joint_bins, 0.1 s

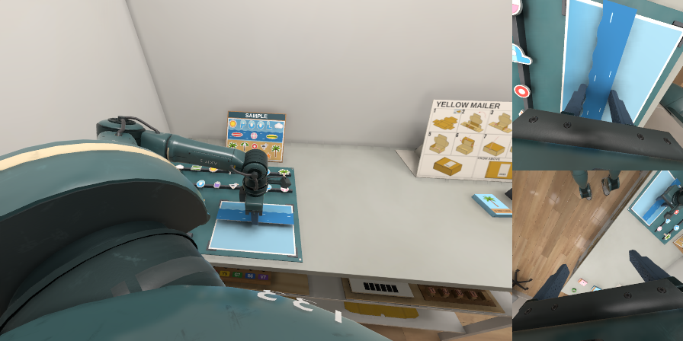R joints 152 16 -122 77 -32 99 -132, 408 -85 505, 0 0 -100, 0 100 0, 110. L joints 44 72 -69 120 -112 77 -3, 344 316 31, 0 0 -100, -77 -64 0, 41. Torso joints 468. Base. Head 45 42. Camera 88 59 548, 53 52 -67, 71 -71 0

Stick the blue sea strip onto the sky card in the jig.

128 128 128 128 128 128 128 255 127 127 127 127 126 126 128 90 128 128 128 128 128 128
